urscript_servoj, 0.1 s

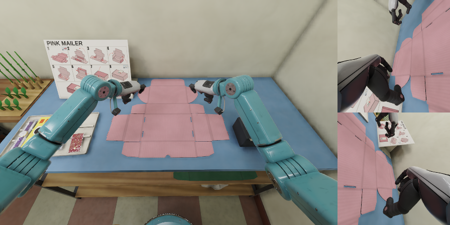R joints 44 17 -23 90 35 -63 -31, 639 -148 108, 38 -7 -92, 63 75 20, 29, tips 16 17 107, 16 77 108, 6 44 75. L joints 48 28 -36 91 40 -56 -20, 636 159 107, 38 8 -92, -64 74 -20, 29, tips 16 -17 107, 16 -77 108, 6 -44 74. Torso joints 266. Base. Head 0 50. Camera 162 0 556, 64 0 -76, 0 -100 0
servoj([0.7597, 0.2968, -0.4010, 1.5645, 0.6060, -1.0988, -0.5419]) # right
rq_move(179) # right
set_thumb([0.016, 0.017, 0.107]) # right
set_index([0.016, 0.077, 0.108]) # right
set_middle([0.006, 0.044, 0.075]) # right
servoj([0.8428, 0.4847, -0.6310, 1.5877, 0.6958, -0.9758, -0.3433]) # left
rq_move(179) # left
set_thumb([0.016, -0.017, 0.107]) # left
set_index([0.016, -0.077, 0.108]) # left
set_middle([0.006, -0.044, 0.074]) # left
set_torso([0.266])
set_base([0.000, 0.000, 0.0000])
set_head([0.0002, 0.8710])

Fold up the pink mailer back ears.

servoj([0.7725, 0.3250, -0.4194, 1.6113, 0.6111, -1.1085, -0.5040]) # right
rq_move(178) # right
servoj([0.8493, 0.4994, -0.6231, 1.6376, 0.6866, -0.9976, -0.3210]) # left
rq_move(180) # left
set_torso([0.241])
set_head([0.0019, 0.8702])
